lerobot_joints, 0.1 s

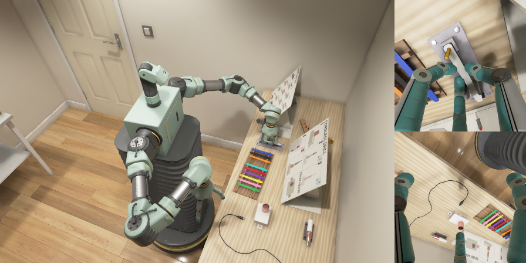R joints 100 67 -82 133 -119 124 114, 343 -302 1067, 0 0 -100, 0 100 0, 142, tips 0 -82 147, 71 41 147, -71 41 147. L joints 71 42 -85 78 -131 95 95, 555 302 829, 0 0 -100, 4 100 0, 15, tips 0 17 147, 12 -7 146, -13 -9 146. Torso joints 394. Base. Camera 560 -822 2101, -26 63 -73, 95 30 -8
{"right_j1.pos": 99.5, "right_j2.pos": 67.3, "right_j3.pos": -81.9, "right_j4.pos": 132.9, "right_j5.pos": -118.9, "right_j6.pos": 123.8, "right_j7.pos": 114.1, "right_grip.pos": 100, "right_thumb_x.pos": 0.0, "right_thumb_y.pos": -81.8, "right_thumb_z.pos": 146.7, "right_index_x.pos": 70.7, "right_index_y.pos": 40.8, "right_index_z.pos": 146.7, "right_middle_x.pos": -70.7, "right_middle_y.pos": 40.8, "right_middle_z.pos": 146.7, "left_j1.pos": 70.5, "left_j2.pos": 42.2, "left_j3.pos": -84.5, "left_j4.pos": 78.1, "left_j5.pos": -131.2, "left_j6.pos": 95.1, "left_j7.pos": 95.1, "left_grip.pos": 10, "left_thumb_x.pos": 0.0, "left_thumb_y.pos": 16.5, "left_thumb_z.pos": 147.4, "left_index_x.pos": 12.3, "left_index_y.pos": -7.4, "left_index_z.pos": 146.4, "left_middle_x.pos": -12.6, "left_middle_y.pos": -8.9, "left_middle_z.pos": 145.8, "t1.pos": 394.2, "forward.pos": 0.0, "left.pos": 0.0, "turn_left.pos": 0.0}

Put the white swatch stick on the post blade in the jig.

{"right_j1.pos": 99.5, "right_j2.pos": 67.2, "right_j3.pos": -82.0, "right_j4.pos": 132.9, "right_j5.pos": -118.9, "right_j6.pos": 123.9, "right_j7.pos": 114.1, "right_grip.pos": 100, "right_thumb_x.pos": 0.0, "right_thumb_y.pos": -81.8, "right_thumb_z.pos": 146.7, "right_index_x.pos": 70.7, "right_index_y.pos": 40.8, "right_index_z.pos": 146.7, "right_middle_x.pos": -70.7, "right_middle_y.pos": 40.8, "right_middle_z.pos": 146.8, "left_j1.pos": 70.3, "left_j2.pos": 42.0, "left_j3.pos": -84.5, "left_j4.pos": 77.5, "left_j5.pos": -131.2, "left_j6.pos": 94.8, "left_j7.pos": 94.9, "left_grip.pos": 0, "left_thumb_x.pos": 0.0, "left_thumb_y.pos": 11.7, "left_thumb_z.pos": 145.0, "left_index_x.pos": 10.8, "left_index_y.pos": -4.1, "left_index_z.pos": 145.3, "left_middle_x.pos": -12.0, "left_middle_y.pos": -6.7, "left_middle_z.pos": 145.1, "t1.pos": 394.2, "forward.pos": -0.1, "left.pos": 0.0, "turn_left.pos": 0.0}
